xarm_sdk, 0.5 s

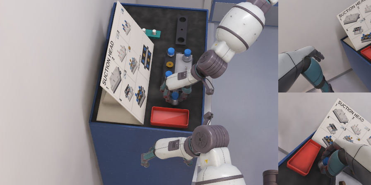R 662 -219 1004, 3 -1 -100, 100 -4 3, 20, tips 21 38 153, 34 78 155, 8 79 154. L 683 124 1140, 0 0 -100, -100 0 0, 119, tips 22 14 152, 30 -130 154, 6 -130 154. Base. Camera 709 729 2489, 6 -54 -84, -100 -8 -2
right.set_servo_cartesian([662.2, -218.6, 1004.5, 178.5, 0.5, 87.7])
right.set_gripper_position(144)
right.move_thumb(21.1, 38.3, 152.9)
right.move_index(34.1, 78.4, 154.5)
right.move_middle(8.4, 79.2, 154.0)
left.set_servo_cartesian([682.9, 123.9, 1140.0, 179.9, 0.0, -89.9])
left.set_gripper_position(850)
left.move_thumb(21.5, 13.6, 151.9)
left.move_index(29.9, -129.6, 153.6)
left.move_middle(5.8, -130.1, 154.5)
base.move(0.0, 0.0, 0.0)

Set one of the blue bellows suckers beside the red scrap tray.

right.set_servo_cartesian([662.2, -218.6, 992.4, 178.2, 0.3, 87.8])
right.set_gripper_position(171)
right.move_thumb(20.9, 36.2, 153.1)
right.move_index(34.4, 80.4, 154.4)
right.move_middle(8.4, 81.3, 154.2)
left.set_servo_cartesian([682.6, 123.8, 1140.4, 180.0, 0.0, -89.9])
base.move(0.0, 0.1, 0.0)
